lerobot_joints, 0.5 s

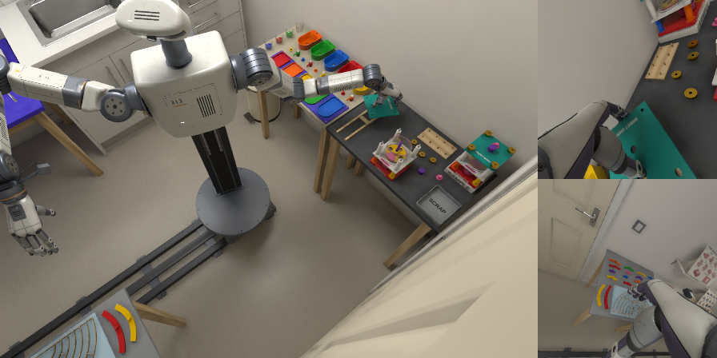R joints 41 123 -41 119 109 -46 8, 390 -487 405, 0 0 -100, 100 0 0, 96, tips 15 -12 123, 21 106 124, 4 106 125, -13 107 122, -28 104 102. L joints -21 26 78 87 16 -70 7, 83 793 92, -11 3 -99, -20 -98 0, 84, tips 15 3 125, 24 -97 127, 6 -95 125, -10 -42 56, -22 -42 51. Torso joints 791. Base. Camera 891 60 1276, -46 9 -88, 30 95 -6
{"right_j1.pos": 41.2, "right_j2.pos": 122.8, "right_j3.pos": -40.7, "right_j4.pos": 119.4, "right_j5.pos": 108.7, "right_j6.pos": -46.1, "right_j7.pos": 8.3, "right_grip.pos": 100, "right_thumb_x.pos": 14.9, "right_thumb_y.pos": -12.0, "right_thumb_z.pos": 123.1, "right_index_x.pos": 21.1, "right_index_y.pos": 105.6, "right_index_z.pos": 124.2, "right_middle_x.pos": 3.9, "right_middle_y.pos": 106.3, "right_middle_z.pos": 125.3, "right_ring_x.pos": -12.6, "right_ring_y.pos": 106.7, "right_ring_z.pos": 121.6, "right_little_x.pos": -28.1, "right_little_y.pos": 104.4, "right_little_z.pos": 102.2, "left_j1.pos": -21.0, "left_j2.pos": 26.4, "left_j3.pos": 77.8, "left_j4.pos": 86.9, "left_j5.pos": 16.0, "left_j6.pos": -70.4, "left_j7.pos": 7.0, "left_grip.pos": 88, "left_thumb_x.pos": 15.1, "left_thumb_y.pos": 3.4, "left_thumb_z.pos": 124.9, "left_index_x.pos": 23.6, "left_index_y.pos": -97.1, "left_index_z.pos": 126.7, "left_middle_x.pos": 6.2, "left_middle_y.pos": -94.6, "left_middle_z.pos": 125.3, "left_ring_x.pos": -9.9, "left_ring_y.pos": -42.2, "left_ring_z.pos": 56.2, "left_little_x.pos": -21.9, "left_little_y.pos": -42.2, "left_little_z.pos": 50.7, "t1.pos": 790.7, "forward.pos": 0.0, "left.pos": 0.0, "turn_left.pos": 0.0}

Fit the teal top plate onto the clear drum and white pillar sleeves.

{"right_j1.pos": 41.2, "right_j2.pos": 122.8, "right_j3.pos": -40.7, "right_j4.pos": 119.4, "right_j5.pos": 108.7, "right_j6.pos": -46.1, "right_j7.pos": 8.2, "right_grip.pos": 100, "right_thumb_x.pos": 14.9, "right_thumb_y.pos": -12.0, "right_thumb_z.pos": 123.1, "right_index_x.pos": 21.1, "right_index_y.pos": 105.6, "right_index_z.pos": 124.3, "right_middle_x.pos": 3.9, "right_middle_y.pos": 106.3, "right_middle_z.pos": 125.3, "right_ring_x.pos": -12.6, "right_ring_y.pos": 106.7, "right_ring_z.pos": 121.6, "right_little_x.pos": -28.2, "right_little_y.pos": 104.3, "right_little_z.pos": 102.2, "left_j1.pos": -26.9, "left_j2.pos": 28.8, "left_j3.pos": 78.5, "left_j4.pos": 89.8, "left_j5.pos": 34.4, "left_j6.pos": -71.5, "left_j7.pos": -11.2, "left_grip.pos": 72, "left_thumb_x.pos": 15.0, "left_thumb_y.pos": -6.8, "left_thumb_z.pos": 126.6, "left_index_x.pos": 23.6, "left_index_y.pos": -95.8, "left_index_z.pos": 127.7, "left_middle_x.pos": 6.2, "left_middle_y.pos": -84.7, "left_middle_z.pos": 125.0, "left_ring_x.pos": -10.4, "left_ring_y.pos": -41.6, "left_ring_z.pos": 56.8, "left_little_x.pos": -21.5, "left_little_y.pos": -42.2, "left_little_z.pos": 50.6, "t1.pos": 790.7, "forward.pos": 0.0, "left.pos": 0.0, "turn_left.pos": 0.0}
